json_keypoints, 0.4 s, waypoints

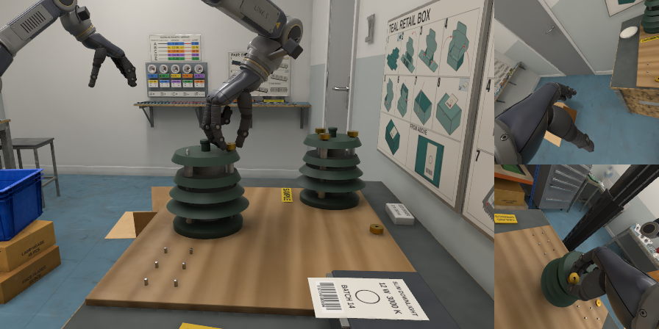R 477 -238 189, 0 0 -100, -96 27 0, 20, tips 15 29 125, 24 63 126, 6 64 126, -10 40 66, -21 39 59. L 436 273 289, 0 0 -100, -100 0 0, 96, tips 15 12 123, 21 -106 124, 4 -106 125, -13 -107 122, -28 -104 102. Base. Camera 67 -813 321, 60 76 -25, 79 -62 0
{"right": {"points": [477.6, -237.7, 309.2, 496.5, -243.3, 189.1, 458.0, -232.6, 189.3], "thumb": [14.9, 28.6, 125.0], "index": [24.0, 63.0, 126.2], "middle": [5.9, 64.1, 125.7], "ring": [-9.8, 40.2, 65.9], "little": [-21.4, 38.7, 59.1]}, "left": {"points": [436.0, 273.3, 408.8, 377.7, 273.4, 289.0, 493.7, 273.4, 288.7], "thumb": [15.0, 12.0, 123.1], "index": [21.1, -105.7, 124.2], "middle": [4.0, -106.2, 125.3], "ring": [-12.6, -106.9, 121.5], "little": [-28.2, -104.4, 102.2]}, "base": [0.0, 0.0, 0.000]}

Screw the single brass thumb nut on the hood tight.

{"right": {"points": [476.4, -238.2, 307.9, 483.6, -246.7, 187.9, 469.1, -230.1, 187.9], "thumb": [16.7, 44.2, 119.9], "index": [23.2, 55.3, 123.1], "middle": [6.1, 58.2, 123.1], "ring": [-9.8, 40.2, 63.4], "little": [-20.4, 39.3, 56.0]}, "left": {"points": [435.5, 273.4, 408.9, 377.4, 273.5, 289.0, 493.4, 273.4, 288.9]}, "base": [0.1, 0.0, 0.000]}
